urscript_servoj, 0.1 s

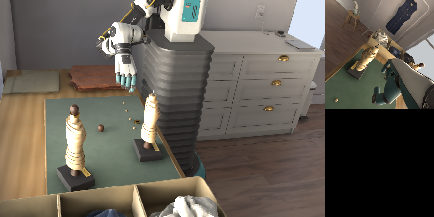R joints 18 45 112 43 -85 14, 492 -402 250, 0 1 -100, 100 3 0, 30, tips 16 16 108, 16 78 109, 7 44 74, -10 40 66, -21 39 59. Torso joints 382. Base. Camera 1643 -699 822, -82 32 -47, 30 95 11
servoj([0.3109, 0.7836, 1.9463, 0.7425, -1.4914, 0.2420])
rq_move(176)
set_thumb([0.016, 0.016, 0.108])
set_index([0.016, 0.078, 0.109])
set_middle([0.007, 0.044, 0.074])
set_ring([-0.010, 0.040, 0.066])
set_little([-0.021, 0.039, 0.059])
set_torso([0.382])
set_base([0.000, 0.000, 0.0000])

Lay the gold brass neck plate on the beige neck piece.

servoj([0.0549, 0.8733, 2.0583, 0.7304, -1.3066, 0.3587])
rq_move(182)
set_thumb([0.016, 0.019, 0.108])
set_index([0.016, 0.073, 0.107])
set_middle([0.007, 0.044, 0.073])
set_ring([-0.010, 0.040, 0.065])
set_base([0.000, 0.000, 0.0001])
